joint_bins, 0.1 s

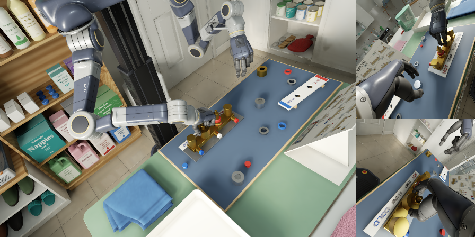R joints 40 56 -93 86 87 -63 -59, 415 -40 84, 0 -1 -100, -15 99 -1, 41, tips 13 18 124, 25 75 125, 7 74 125, -10 41 58, -21 40 52. L joints 75 16 -58 124 42 -100 -31, 383 224 189, 0 0 -100, -82 57 -1, 38, tips 15 -20 124, 24 -73 125, 6 -74 125, -10 -41 66, -21 -39 59. Torso joints 706. Base. Camera 894 -388 780, -62 33 -71, 64 74 -22

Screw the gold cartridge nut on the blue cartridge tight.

138 123 121 143 96 138 177 70 129 129 127 128 128 128 128 128 128 128 128 128 128 128 128 128 128 128 128 128 128 128 102 128 128 128 128 128 128 128 128 128 128 128 128 128 128 128 128 128 128 128
